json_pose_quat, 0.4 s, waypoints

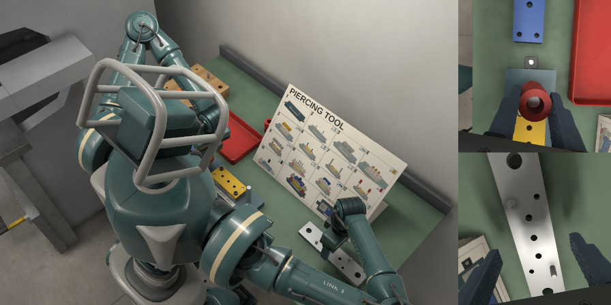R 324 -332 57, 0 -1 -100, -99 13 0, 76. L 305 135 131, 8 25 -97, 96 -28 0, 30. Base. Camera -225 -448 1160, 44 41 -80, 66 -75 -2
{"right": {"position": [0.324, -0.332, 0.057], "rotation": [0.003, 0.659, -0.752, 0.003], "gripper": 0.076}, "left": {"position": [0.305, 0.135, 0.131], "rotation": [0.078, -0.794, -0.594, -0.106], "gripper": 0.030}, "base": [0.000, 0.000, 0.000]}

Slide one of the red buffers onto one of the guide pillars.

{"left": {"position": [0.304, 0.135, 0.076], "rotation": [0.077, -0.794, -0.594, -0.106], "gripper": 0.001}}
